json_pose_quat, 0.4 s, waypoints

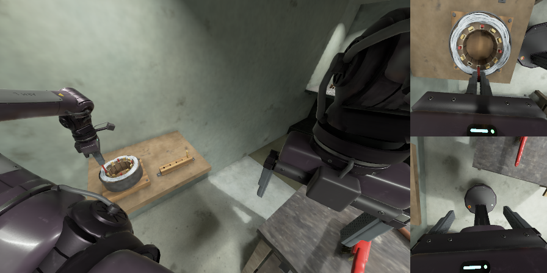R 307 4 377, 0 0 -100, 0 -100 0, 110. L 188 679 169, 0 0 -100, -32 -95 0, 6. Base. Camera 122 57 600, 65 50 -57, 61 -79 0
{"right": {"position": [0.307, 0.004, 0.377], "rotation": [0.001, 1.000, 0.000, 0.000], "gripper": 0.110}, "left": {"position": [0.188, 0.679, 0.169], "rotation": [0.001, -0.987, 0.162, 0.001], "gripper": 0.006}, "base": [0.000, 0.000, 0.000]}

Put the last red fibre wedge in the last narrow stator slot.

{"right": {"position": [0.307, 0.005, 0.377]}, "left": {"position": [0.188, 0.679, 0.143], "gripper": 0.000}}
